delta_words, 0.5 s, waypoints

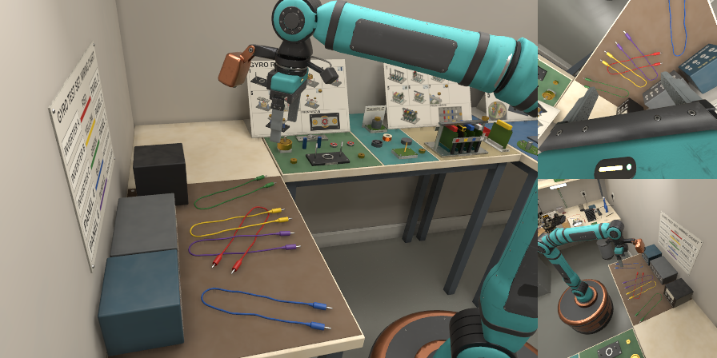R 48 338 794, -5 100 3, -34 1 -94, 110. Base. Camera 663, 2 51 86, 100 -4 0

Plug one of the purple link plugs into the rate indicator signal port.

R left 4 down 62 away 10 tipaway 5 cw 43 tipleft 5 close 29 B500500500
